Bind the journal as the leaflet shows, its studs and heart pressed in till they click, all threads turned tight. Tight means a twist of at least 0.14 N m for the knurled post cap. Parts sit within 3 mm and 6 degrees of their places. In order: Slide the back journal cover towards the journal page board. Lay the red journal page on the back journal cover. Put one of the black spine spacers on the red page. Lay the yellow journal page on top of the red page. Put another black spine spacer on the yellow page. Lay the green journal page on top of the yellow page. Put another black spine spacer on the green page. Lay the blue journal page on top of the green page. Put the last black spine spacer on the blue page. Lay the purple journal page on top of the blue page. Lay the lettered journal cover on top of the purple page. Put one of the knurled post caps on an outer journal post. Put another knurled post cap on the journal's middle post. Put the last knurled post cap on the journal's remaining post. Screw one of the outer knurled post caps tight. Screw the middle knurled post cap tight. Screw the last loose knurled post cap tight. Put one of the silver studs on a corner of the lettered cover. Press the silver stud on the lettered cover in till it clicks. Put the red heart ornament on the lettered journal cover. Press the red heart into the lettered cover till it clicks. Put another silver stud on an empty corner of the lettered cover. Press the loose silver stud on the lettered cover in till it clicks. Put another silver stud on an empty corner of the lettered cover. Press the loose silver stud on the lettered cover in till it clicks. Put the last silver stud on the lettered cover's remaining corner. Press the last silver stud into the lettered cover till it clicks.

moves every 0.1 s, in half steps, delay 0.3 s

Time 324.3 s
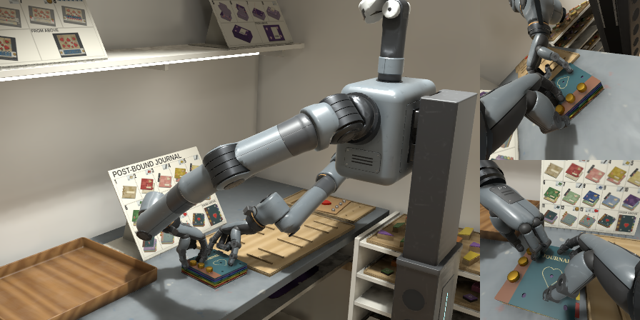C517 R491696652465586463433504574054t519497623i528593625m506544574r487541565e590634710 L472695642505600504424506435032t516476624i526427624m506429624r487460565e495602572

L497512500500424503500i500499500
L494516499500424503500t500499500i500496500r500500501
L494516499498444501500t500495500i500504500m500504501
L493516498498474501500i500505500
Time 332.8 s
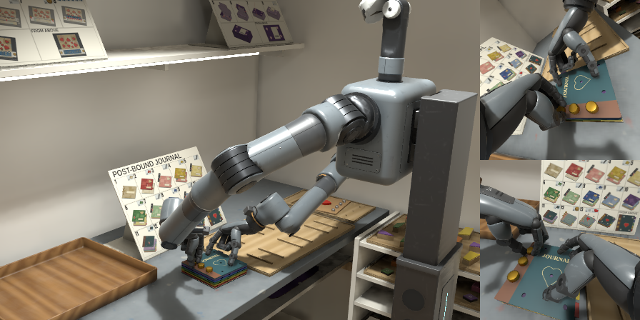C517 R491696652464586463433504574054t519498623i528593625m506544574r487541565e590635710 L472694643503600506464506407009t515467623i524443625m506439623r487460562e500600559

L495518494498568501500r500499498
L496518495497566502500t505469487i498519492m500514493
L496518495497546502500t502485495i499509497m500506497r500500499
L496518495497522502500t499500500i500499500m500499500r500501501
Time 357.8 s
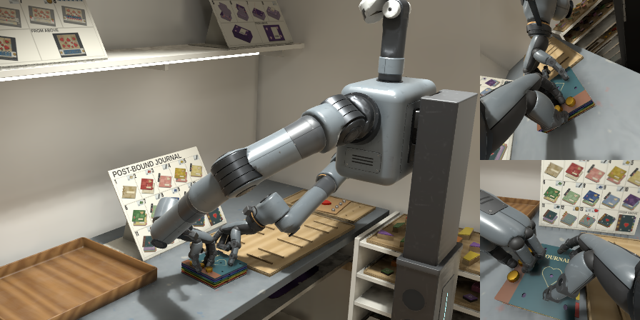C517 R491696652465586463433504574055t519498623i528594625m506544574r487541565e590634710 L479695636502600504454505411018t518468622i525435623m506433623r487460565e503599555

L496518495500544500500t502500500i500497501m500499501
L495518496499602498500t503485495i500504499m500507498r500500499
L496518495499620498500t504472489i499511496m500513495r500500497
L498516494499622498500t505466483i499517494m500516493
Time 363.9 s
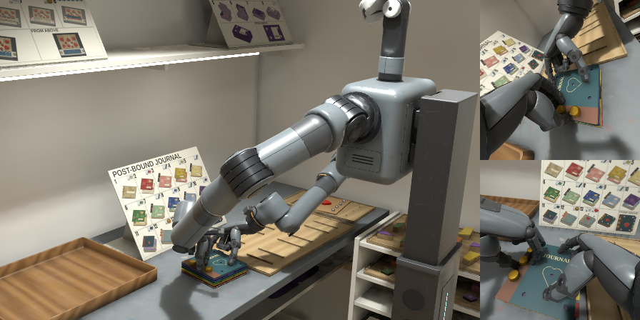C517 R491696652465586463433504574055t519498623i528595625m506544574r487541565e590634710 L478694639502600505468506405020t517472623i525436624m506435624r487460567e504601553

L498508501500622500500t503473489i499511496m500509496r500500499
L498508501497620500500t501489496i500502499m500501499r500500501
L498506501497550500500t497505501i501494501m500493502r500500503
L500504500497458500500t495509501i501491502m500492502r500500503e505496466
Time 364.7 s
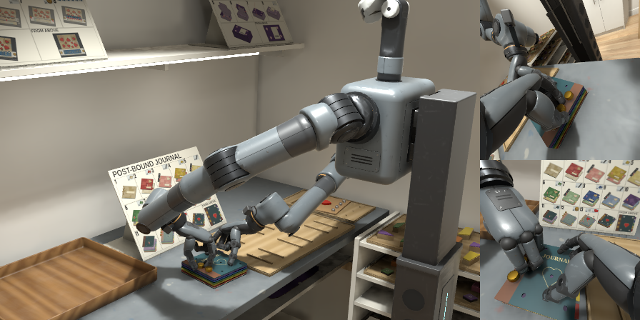C517 R491696653465586463433504574055t519497623i528594625m506544574r487541565e590634710 L478695638505600502411505455023t517473623i525434624m506433624r487460566e497604571

L498512501500380503500t501492500i500504500m500504500
L497514500498382501500t501494500
L498514497500452500500t500495500i500504500m500505500
L496514495502546499500t502500500i500504500m500505500
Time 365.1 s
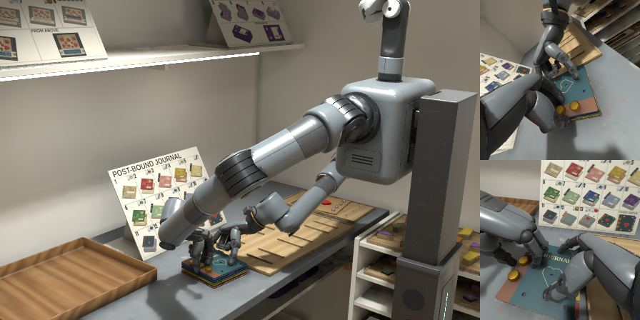C517 R491696652465586463433504574055t519498623i528595625m506544574r487541565e590634710 L478694638501600505480505402027t516474624i525431625m506430624r487460566e505599551

L494514495500602500500i500504500
L495514496500618500500m500505500
L496512495499622498500t501489498i500504499m500503499
L498512494499620498500t503474491i499511496m500509495r500500497
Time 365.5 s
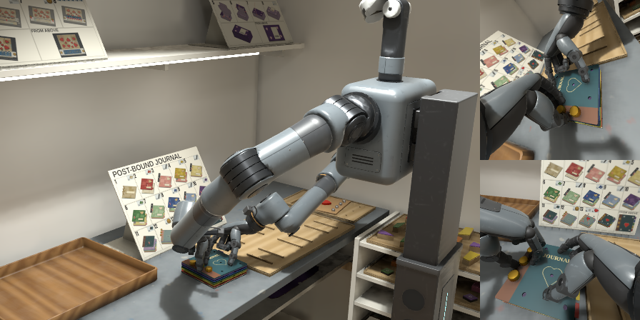C517 R491696652465586463433504574055t519498623i528595625m506544574r487541565e590634710 L478694639501600506468506406020t517472624i525435625m506436624r487460566e505601552

R498516501 L495512494497586500500t504463484i499517494m500514493
L498510497497538500500t504468486i499514495m500511495r500500497
Lt502471488r500500497
Lt502473489i499512496m500509496r500500497
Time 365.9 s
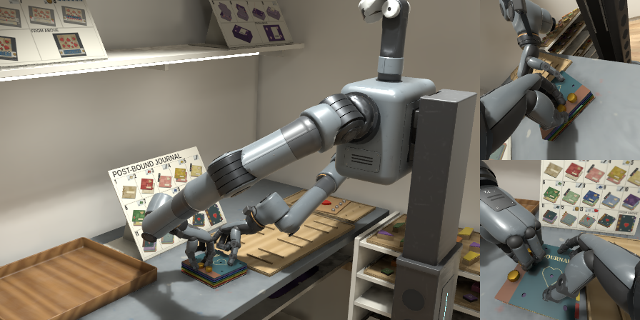C517 R491696653465586463433504574055t519497623i528594625m506544574r487541565e590634710 L477695638505600504410506456011t518467623i525439623m506441622r487460564e497605571

R501516502 Lt501479492i499509497m500507497
L502508499498468501500t500490497i500504499m500503499r500500501
L502506499498420501500t500501500i500499500m500501500
L502504499498390501500t501501500m500499500
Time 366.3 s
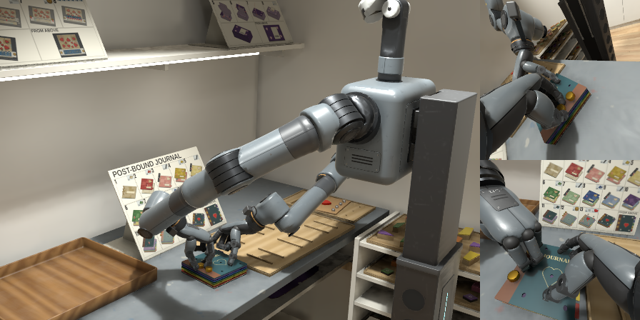C517 R491696652465586463433504574055t519497623i528594625m506544574r487541565e590634710 L477695638505600503409506459010t518467623i525439623m506441623r487460561e497605572

L502504499500382500500t500499500i500496501m500497501r500500505
L502506499500380500500t500491498i500499500m500501500r500500503
L500508500498384501500t501483495i500503499m500506498r500499500
L500508500501452502500t503475491i499509497m500511496r500500497
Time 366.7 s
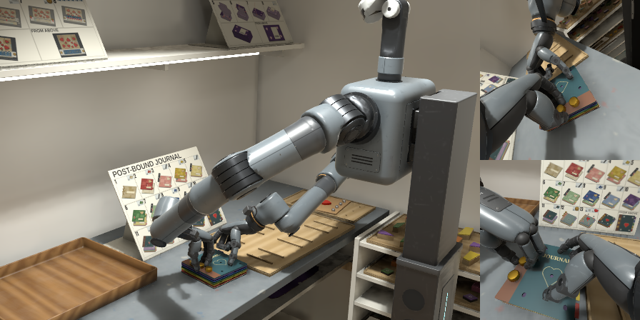C517 R491696652465586463433504574055t519497623i528595625m506544574r487541565e590634710 L478695638503600504449505414014t517469623i525439623m506439623r487460563e501603559

L496510498503546500500t507473491i499509498r500500497
L494508499500600497500t508475491r500500497
L494508499500618497500t505479493i499507499m500508497r500500497
L496508501500622497500t502483494i500506498m500507497
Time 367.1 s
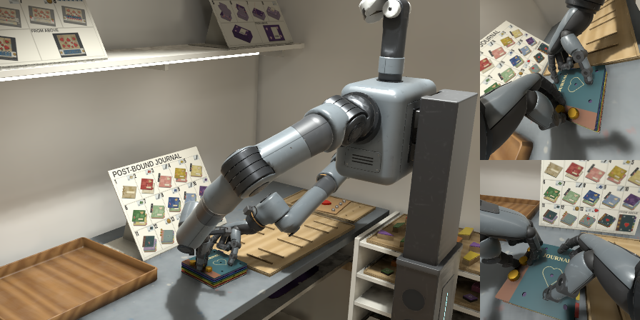C517 R491696652465586463433504574055t519498623i528595625m506544574r487541565e590634710 L478695638500600505488505401011t513467623i525439623m506439623r487459563e507599549

L498508501500622497500t500486496i500505499m500505498r500500498
L498508501499622498500t500493498i500502499m500502499r500499500
R500516503 L498506501499618498500t501500500i500499500m500499500r500500501
L500504503497550500500t499500500i500499500
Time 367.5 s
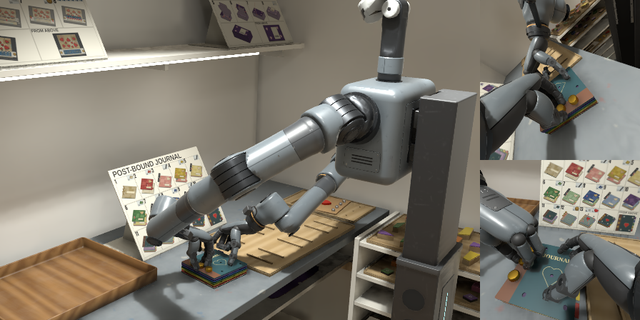C517 R491696652465586463433504574055t519498623i528595625m506544574r487541565e590634710 L477695638505600504416506445011t515466623i525439624m506439624r487459560e498605568

L501504502497458500500t497500499i500498500m500499500
L503504498500400500500t496500499i500497500m500498500e522492406
L502504496500384500500t498502499i500495500m500496500
L500506497500380500500t500506500i501492501m500493501r500500503
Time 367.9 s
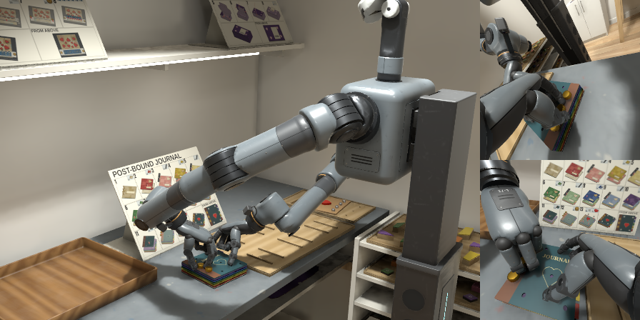C517 R491696653464586463433504574055t519497623i528594625m506544574r487541565e590634710 L477695638505600501404505474016t518470624i525438624m506438624r487459561e496606576

L500506500498382501500t501501500i500495501m500497501r500500506
L500508500498380501500t501496500i500500501m500502501
L500510500500384503500m500503501r500500503
L498510497501450502500i500502501m500504501
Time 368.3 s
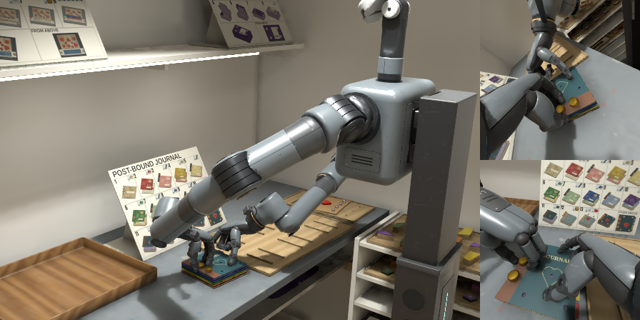C517 R491696653465586463433504574055t519497623i528594625m506544574r487541565e590635710 L478695638503600504458505409024t516474623i525432624m506433624r487459564e503601554

L498512497502546499500t503500500i500503500m500504500
L493512498500602497500i500504500m500504500
L495512496500618497500t502491498i500504499m500503499
L495510496499620498500t502478493i499509497m500507496r500500497
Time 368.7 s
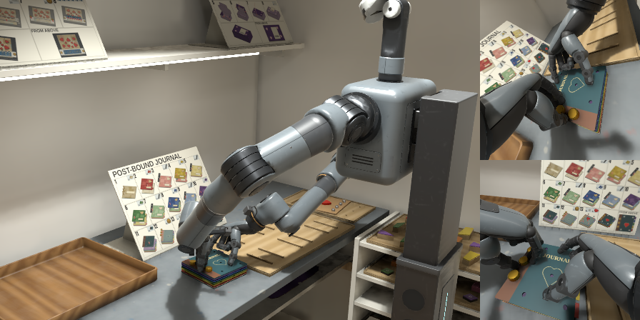C517 R491696652465586463433504574055t519498623i528595625m506544574r487541565e590634710 L478694638500600505488505401018t516471624i525435625m506437625r487459566e506599549

L498510497499622498500t503469487i499513495m500511494
L497508500499622498500t502476491i499509497m500508496r500500498
L498506501499618498500t500491497i500501500m500500499r500500501
L500504500497552500500t498505500i501494501m500493501r500500503
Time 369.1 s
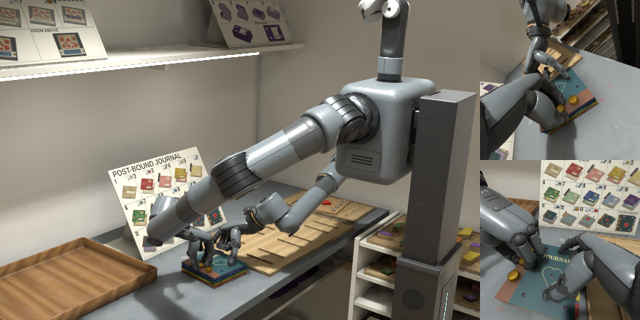C517 R491696653465586463433504574055t519497623i528594625m506544574r487541565e590635710 L477695638505600504416506445011t518467623i525439623m506440623r487459564e498605568

L502504499498458501500t495509501i501492502m500492502
L503502498498402501500t494510501i501491502m500492502
L502504496500384500500t496508501i501492502m500493502
L499508498500380500500t499503500i501494501m500495501
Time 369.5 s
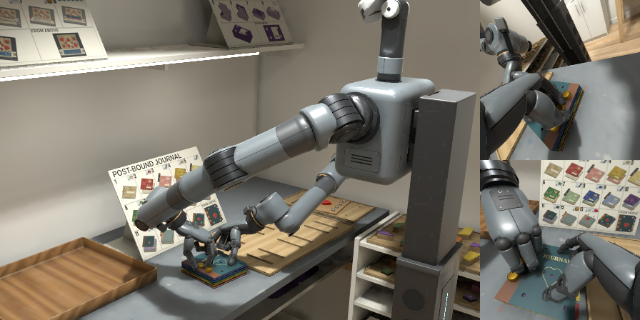C517 R491696653464586463433504574055t519497623i528594625m506544574r487541565e590635710 L477695638505600501404505474018t519470623i525436623m506435624r487459566e496605576

L500510500498380501500t500496500i500499501m500499501
L500512500498380501500t501492500i500505500m500505500
L497514500500382503500i499506500
L495514496501450502500t501494500i499506500m500505500
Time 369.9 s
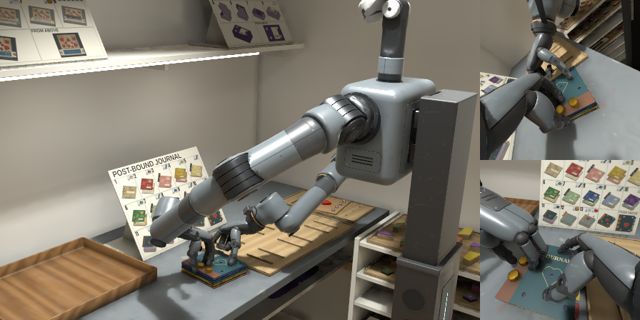C517 R491696652465586463433504574055t519498623i528595625m506544574r487541565e590634710 L478694638503600504458505409030t516476624i526430625m506429625r487459567e504602554

L496514495500546500500t502499500m500505500
L495514496499602498500m500506500
L496514495499618498500t502488497i499507498m500504498r500500499
L496512495499622498500t502476492i499512496m500508496r500500497
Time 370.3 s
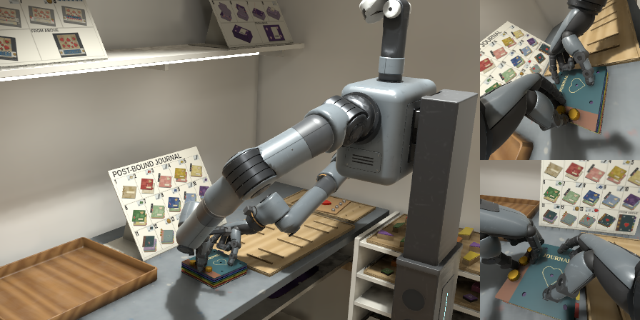C517 R491696652465586463433504574055t520498623i528595625m506544574r487541565e590635710 L478694638501600506488506401019t516471624i525436625m506435625r487459567e507600549

L496512495499620498500t503472490i499514495m500509495
R498516501 L496510498499622498500t502479492i499509497m500506497
R500516503 L498508501498618501500t500493497i500500499m500499499r500500501
L498506501498552501500t499505500i501493501m500493501r500500503
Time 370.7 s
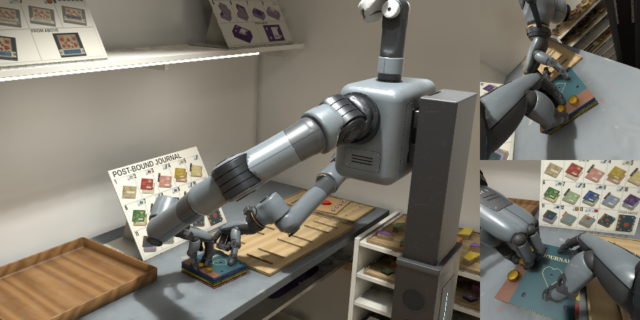C517 R491696652465586463433504574055t519497623i528595625m506544574r487541565e590635710 L477695638505600504416506445011t517467623i525440624m506440623r487459564e499606567

L500506500497458500500t496508500i501491501m500492501
L503504498498400501500t494509501i501490502m500492502
L502504496498382501500t497508500i501490501m500496501
L500508497500382500500t499503500i501492501
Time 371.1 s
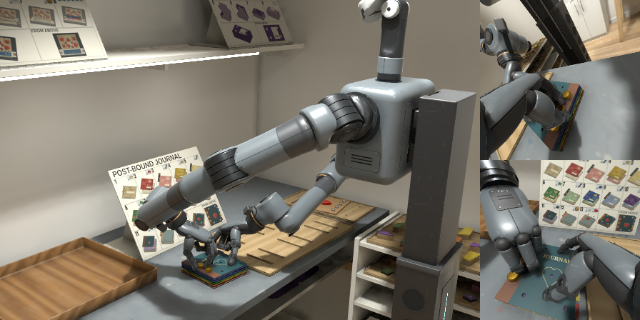C517 R491696653464586463433504574055t519497623i528594625m506544574r487541565e590635710 L477695638505600501403505474018t519470623i525437624m506434624r487459566e496606576

L500510500500380500500t501497500i500497500e542476406
L499512498500380503500t501493500i500503500m500504500
L499514498500384503500t501495500i499509500
L498512497500450500500t500495500i500503500
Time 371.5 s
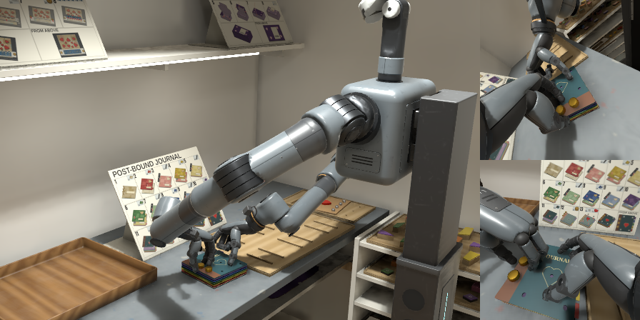C517 R491696652465586463433504574055t519497623i528595625m506544574r487541565e590634710 L478694638503600504458505409030t516476623i526429624m506430624r487459567e504602554

L498512497500546500500t502501500i500503500m500504500
L495514496500602500500i500504500m500505500
L495512496500618497500m500504500
L496512495499622498500m500503500
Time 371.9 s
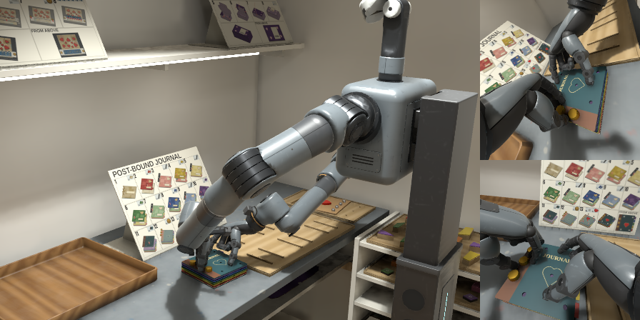C517 R491696652465586463433504574055t519498623i528595625m506544574r487541565e590634710 L478694638501600505488505401021t516472624i525434624m506434624r487459567e507600549

L496512495497620500500t501489498i500504499m500504499r500500499
R498516501 L494510492497586500500t502474492i499510496m500510495r500500497
L494510492497538500500t504463484i499516493m500515492
Lt504469486i499514494r500500497
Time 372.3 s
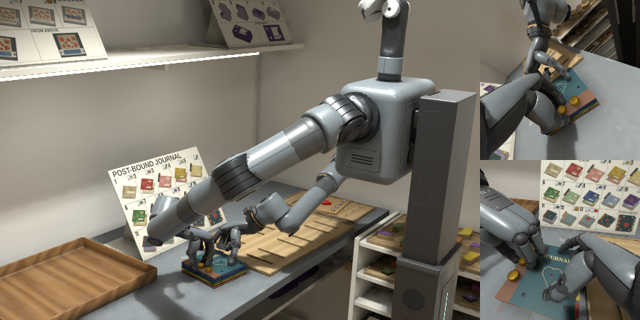C517 R491696653465586463433504574055t519497623i528594625m506544574r487541565e590634710 L478695639505600504416506445018t517472623i525438624m506439624r487459567e499606568

L501508494t503471488i499514495m500512494r500500497
Lt502476490i499512496m500510495
L501508494497468500500t501489496i500505498m500505498r500500499
L501508494498420501500t500501500i500499500m500499500r500500502
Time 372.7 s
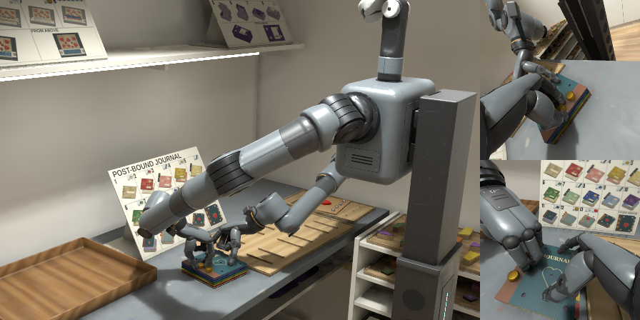C517 R491696653465586464433504574055t519497623i528594625m506544574r487541565e590634710 L477695638505600503409506459010t518467623i525439623m506441623r487459563e497606572

L501506494498390501500i500498500
R501516502 L501506494500382500500t500500501i500495502m500497502r500500505
L499508498500380500500t501490498i500500501m500503499r500500502
L499510498498382501500t502479494i500506499m500510497r500500499
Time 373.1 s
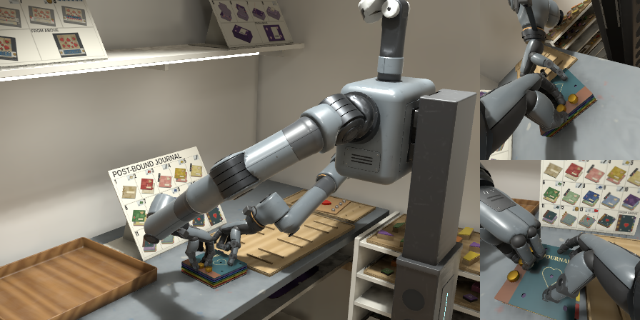C517 R491696652465586464433504574055t519497623i528594625m506544574r487541565e590634710 L478695638503600504439505421014t517469623i525439623m506439623r487459563e502604559

L499512498500450500500t504471488i499511496m500514494r500500497
L495512496501544502500t507473490i499509497m500512495r500500497
L492512496502600499500t508477492i500506498m500510496r500500497
L495512496500618497500t504482494i500505499m500508497r500500497
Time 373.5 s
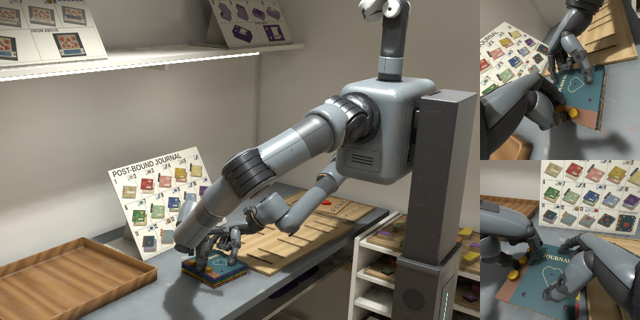C517 R491696652465586463433504574055t520498623i528595625m506544574r487541565e590634710 L478694638500600505503505400012t511468623i525440623m506439624r487459564e508598547

L498512497499622498500t501486495i500505499m500505498
L499510498499622498500t500487496i500504499r500500497
R500516503 L499510498497620500500t499489497m500504499
L499510498497618500500t499490497i500503499m500503499
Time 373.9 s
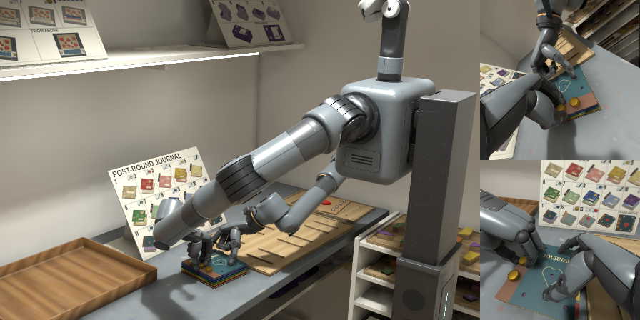C517 R491696652465586463433504574055t519497623i528595625m506544574r487541565e590634710 L477695638504600505430506429011t516466623i525438624m506440624r487459560e501605562

L499508498497552500500t498494498i500501499m500502499
L502506499497458500500t497498499i500499500m500501499r500500502
L502506496498400501500t496499499i500498500m500500499
L502506496500384500500t499500499i500497500m500499500
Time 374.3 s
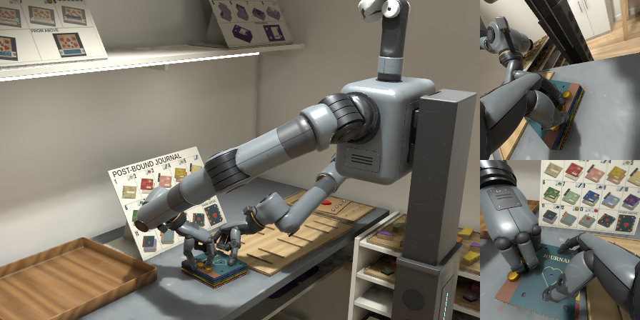C517 R491696653465586463433504574055t519497623i528594625m506544574r487541565e590634710 L477695638505600501401505489014t519468624i525438623m506439624r487459558e495606580

L500508497500380500500t500501500i500496501m500499501
L499510498500382500500t502501500m500497501r500500505
L499510498498382501500i500500502r500500506
L499512498498386501500i500501501m500498501
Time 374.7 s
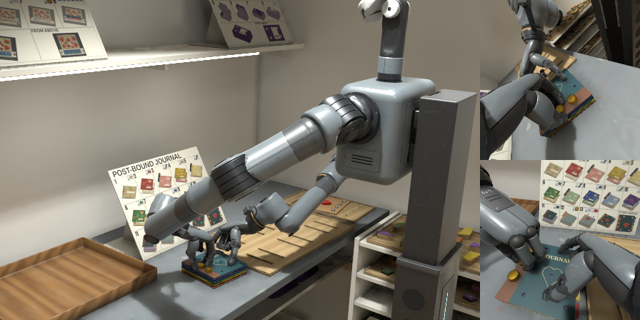C517 R491696652465586463433504574055t519497623i528595625m506544574r487541565e590634710 L478695638503600504440505421016t515470623i525437623m506437623r487459560e503605559

L499512498500446500500t501501500i500501501m500498501
L495514496500538500500t503492498i500499500m500503499
L493514498502598499500t505477493i500506498m500510497r500500498
L495514496502618499500t505466486i499514495m500515494r500500497
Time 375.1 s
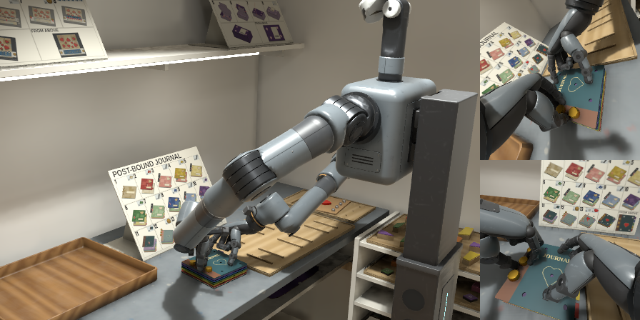C517 R491696652465586463433504574055t520498623i528595625m506544574r487541565e590634710 L478694638500600505504505400019t514472623i525439624m506435624r487459566e508599547

L498512497499622498500t504466484i499516494m500514493
L497512500497622500500t503468485m500513494r500500497
L497510500499622498500t503471487r500500497
L497508500499620498500t502474489i499512496m500510495
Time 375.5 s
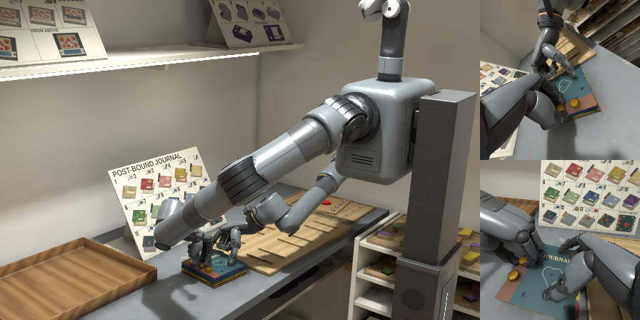C517 R491696652465586464433504574055t519497623i528595625m506544574r487541565e590634710 L477695638504600505432506427010t518465622i525439623m506440623r487459564e502606561

L499506498497560500500t500487496i500505499m500505498r500499500
L500506500498466501500t497500500i500499501m500501500r500500502
L502506499498406501500t496501499i500497500m500500499
L500506497500386500500t498501499i500496500m500499499
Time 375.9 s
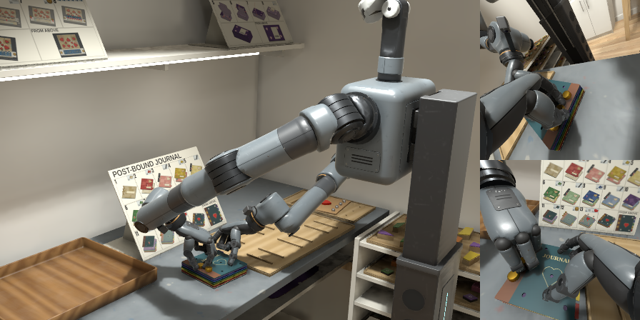C517 R491696653465586463433504574055t519497623i528594625m506544574r487541565e590634710 L477695638506600501401506489009t522466623i525441623m506439623r487459561e496607580

L499508498500380500500t499501499i500496500m500499499
L498508501498380501500t500502501i501494502m500497502r500500503
L500510500500380503500t500488498i500501501m500504500
L499512498500384503500t502474491i499508498m500510497r500500499
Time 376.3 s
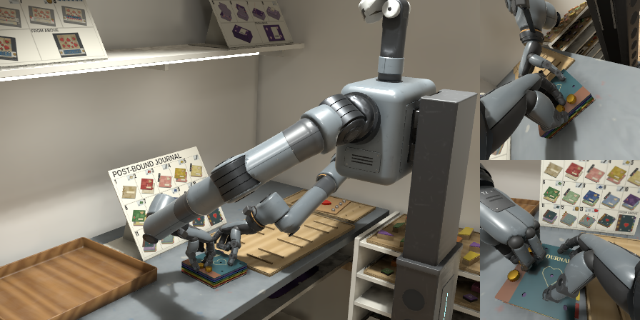C517 R491696653465586463433504574055t519497623i528595625m506544574r487541565e590634710 L478695638504600504437505422014t518469622i525439622m506437623r487459563e503606559

L498512497500436500500t505465484i499514495m500515493
L496514498502526499500t508468485i499512496m500514494r500500497
L492512499502590499500t509472488i499509497m500512495r500500497
L495512496502614499500t507476490i499508497m500509496
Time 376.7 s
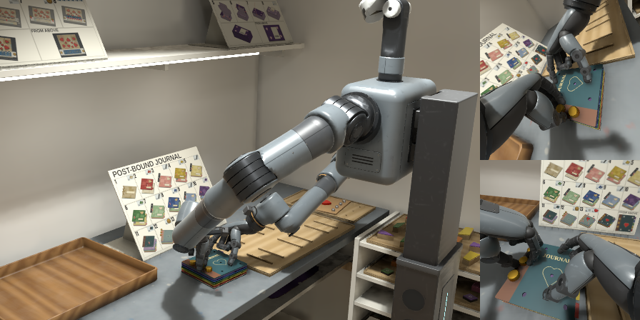C517 R491696652465586463433504574054t519498623i528595625m506544574r487541565e590634710 L478695638500600505504505400012t511467622i525440623m506437623r487459563e508599547

L496512498500620497500t503479492i499508498m500507497r500500497
L497512500499620498500t501482493i499508498m500506498r500499497
L497510500499622498500i499507498
L500510500498622501500t500483494m500505498r500499498
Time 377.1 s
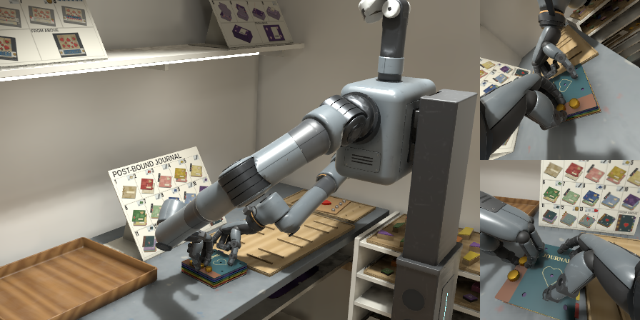C517 R491696653465586464433504574055t519498623i528595625m506544574r487541565e590634710 L477695638504600505435506424010t516465622i525438623m506439623r487459560e503606560

L500508500498578501500t500490497i500504499m500503498
L502508499497484500500t497498499i500499500m500501499r500501501
L503508498497414500500t495500499i500498500m500499500
L503506498500388500500t497501499i500497500m500499500
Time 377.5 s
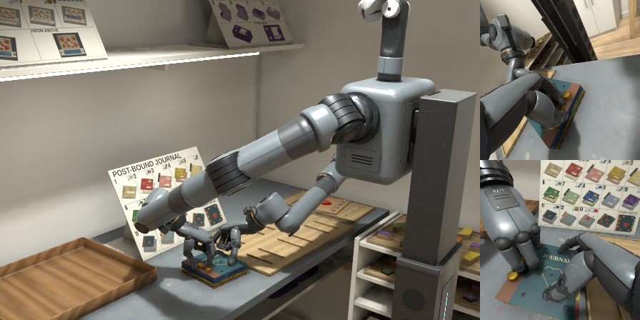C517 R491696653465586463433504574055t519497623i528594625m506544574r487541565e590634710 L477695638505600501401505489012t520467623i525439623m506438623r487458557e496607580

L500508497500382500500t500501500i500496501m500498501e541486391
L499510498500382500500t500501500i500495501m500498500
L499512498498382501500t502503501i500499502m500497502r500501508
L499512498498384501500
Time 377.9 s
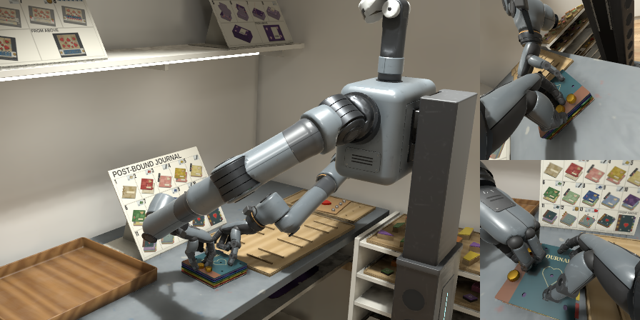C517 R491696653465586464433504574055t519498623i528595625m506544574r487541565e590634710 L478695638504600504434505425015t515469622i525438623m506436623r487459559e502606560

L499512498501420502500t502498500i500495501m500499501
L498514497501508502500t503482495i500501499m500506498r500499500
L493514498500580500500t506468488i499509497m500513495r500500497
L493514498500612497500t506464484i499514495m500516493
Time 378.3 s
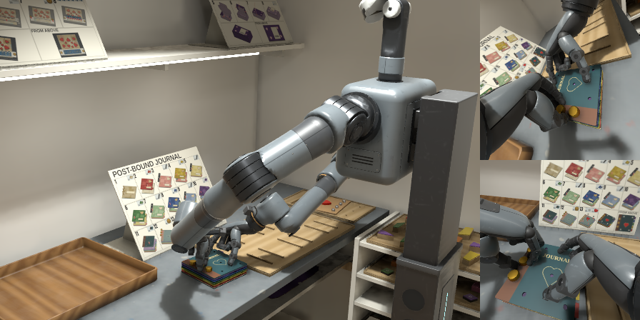C517 R491696652465586463433504574055t520498623i528595625m506544574r487541565e590634710 L478694638500600506505505400020t514472623i525438624m506434624r487460566e508599546

L496512498500620497500t505469485m500513494r500500497
L499512498499622498500t504469485i499515495m500513494r500500497
L500510500497606500500t504470486
L500510500497562500500t503471487i499514496m500513495r500500497
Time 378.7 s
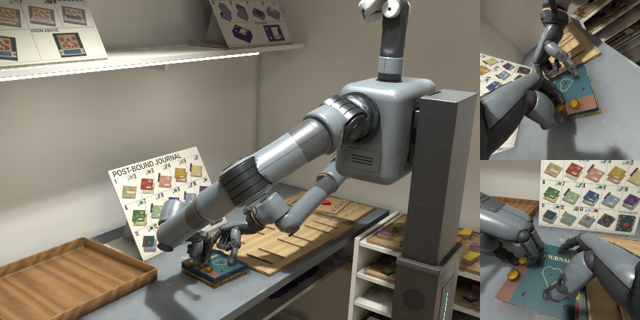C517 R491696653465586464433504574055t519497623i528595625m506544574r487541565e590635710 L477695638503600505439506421010t517464622i525438623m506438623r487460563e503606559

L502510499497522500500t503473488i499512497m500511496
R500516500 L501510494t501475489i499511497m500509496r500499497
Lt500478491i499509497m500508497
Lt500482493i499507498m500506497r500499498
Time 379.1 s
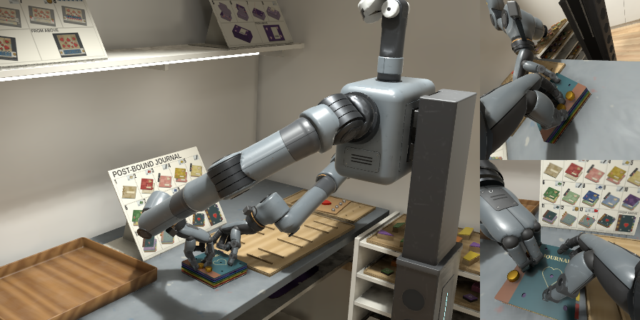C517 R491696653464586464433504574055t519497623i528594625m506544574r487541565e590635710 L477695638505600502409506459010t518465622i525438623m506439623r487460560e498607572

L502510496500488500500t500488496i500505499m500504498
L505510496498444501500t500497499i500501500m500501499r500500501
L505510496498402501500t501501500i500499500m500500499
L503510498498384501500t502500500i500497500m500499500
